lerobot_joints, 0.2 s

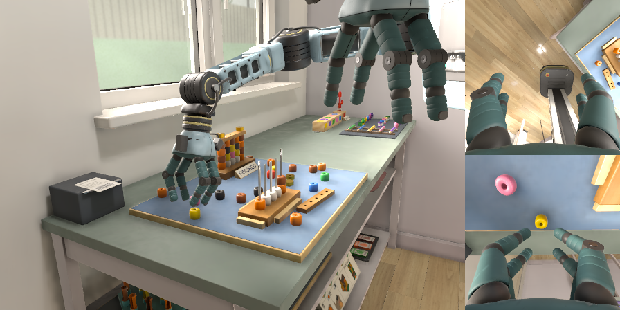R joints 84 30 -100 65 -86 61 80, 623 -157 71, 19 19 -96, -70 71 0, 33, tips 19 -25 131, 19 25 131, -19 25 131, -19 -25 131. L joints 113 49 -96 105 -72 97 -33, 446 185 289, 0 0 -100, 0 -100 0, 112, tips 19 66 131, 19 -66 131, -19 -66 131, -19 66 131. Torso joints 637. Base. Camera 684 526 337, -21 -94 -26, -97 23 -4
{"right_j1.pos": 84.4, "right_j2.pos": 29.7, "right_j3.pos": -100.1, "right_j4.pos": 64.9, "right_j5.pos": -86.2, "right_j6.pos": 60.5, "right_j7.pos": 80.1, "right_grip.pos": 30, "right_thumb_x.pos": 18.6, "right_thumb_y.pos": -24.8, "right_thumb_z.pos": 130.9, "right_index_x.pos": 18.6, "right_index_y.pos": 24.8, "right_index_z.pos": 131.0, "right_middle_x.pos": -18.6, "right_middle_y.pos": 24.8, "right_middle_z.pos": 131.1, "right_ring_x.pos": -18.6, "right_ring_y.pos": -24.8, "right_ring_z.pos": 131.0, "left_j1.pos": 113.3, "left_j2.pos": 48.6, "left_j3.pos": -95.7, "left_j4.pos": 105.4, "left_j5.pos": -72.1, "left_j6.pos": 97.3, "left_j7.pos": -32.8, "left_grip.pos": 100, "left_thumb_x.pos": 18.6, "left_thumb_y.pos": 66.1, "left_thumb_z.pos": 131.0, "left_index_x.pos": 18.6, "left_index_y.pos": -66.1, "left_index_z.pos": 131.1, "left_middle_x.pos": -18.6, "left_middle_y.pos": -66.1, "left_middle_z.pos": 131.1, "left_ring_x.pos": -18.6, "left_ring_y.pos": 66.1, "left_ring_z.pos": 131.0, "t1.pos": 637.3, "forward.pos": 0.0, "left.pos": 0.0, "turn_left.pos": 0.0}

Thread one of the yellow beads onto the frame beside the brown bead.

{"right_j1.pos": 84.2, "right_j2.pos": 29.6, "right_j3.pos": -100.2, "right_j4.pos": 64.6, "right_j5.pos": -86.4, "right_j6.pos": 60.2, "right_j7.pos": 80.1, "right_grip.pos": 30, "right_thumb_x.pos": 18.6, "right_thumb_y.pos": -24.5, "right_thumb_z.pos": 130.8, "right_index_x.pos": 18.6, "right_index_y.pos": 24.8, "right_index_z.pos": 130.9, "right_middle_x.pos": -18.6, "right_middle_y.pos": 24.5, "right_middle_z.pos": 131.2, "right_ring_x.pos": -18.6, "right_ring_y.pos": -25.1, "right_ring_z.pos": 131.1, "left_j1.pos": 113.3, "left_j2.pos": 48.6, "left_j3.pos": -95.7, "left_j4.pos": 105.4, "left_j5.pos": -72.0, "left_j6.pos": 97.3, "left_j7.pos": -32.8, "left_grip.pos": 100, "left_thumb_x.pos": 18.6, "left_thumb_y.pos": 66.1, "left_thumb_z.pos": 131.0, "left_index_x.pos": 18.6, "left_index_y.pos": -66.1, "left_index_z.pos": 131.1, "left_middle_x.pos": -18.6, "left_middle_y.pos": -66.1, "left_middle_z.pos": 131.1, "left_ring_x.pos": -18.6, "left_ring_y.pos": 66.1, "left_ring_z.pos": 131.0, "t1.pos": 637.3, "forward.pos": 0.0, "left.pos": 0.0, "turn_left.pos": 0.0}
